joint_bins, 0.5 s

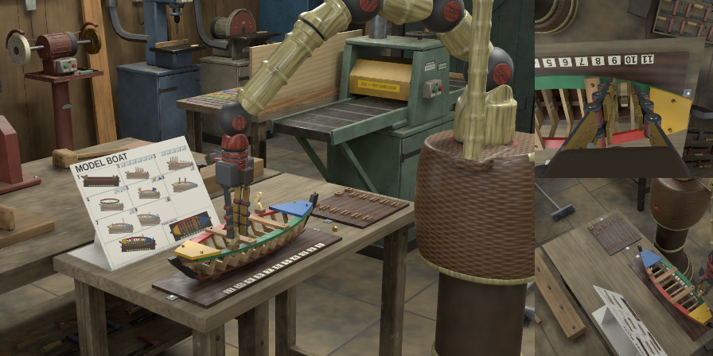R joints -59 43 28 64 -1 44 -121, 392 607 141, 1 0 -100, -2 100 0, 23. Torso joints 415. Camera -837 1945 828, 62 -73 -29, -77 -64 0

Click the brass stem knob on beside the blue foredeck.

128 116 126 134 128 136 127 61 128
